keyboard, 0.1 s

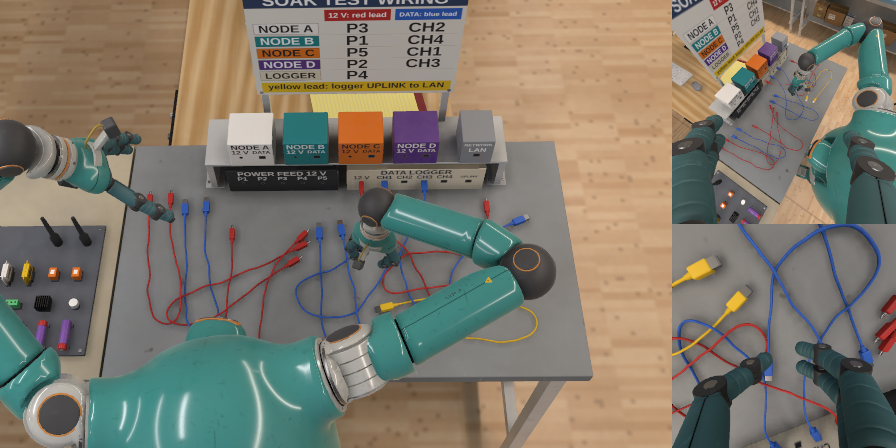R 48 1499 786, -2 100 6, -91 -4 41, 25, tips 0 -21 146, 12 20 147, -12 21 146. L -308 1019 676, 55 78 30, 48 0 -88, 126, tips 0 75 145, 12 -74 147, -12 -74 147. Base. Camera 2433, -2 86 50, 100 2 0

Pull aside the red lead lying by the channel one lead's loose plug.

R> f1 s10 e2
